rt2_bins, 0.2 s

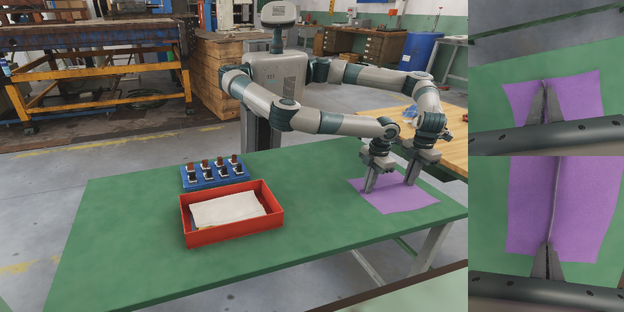R 640 155 13, 0 0 -100, 100 -4 0, 2. L 646 346 14, 1 0 -100, 100 -4 1, 7. Base. Camera 1277 -543 653, -83 22 -51, 27 96 -3

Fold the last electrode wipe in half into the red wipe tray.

0 127 128 132 128 128 128 253 128 128 132 128 128 128 240 128 128 128
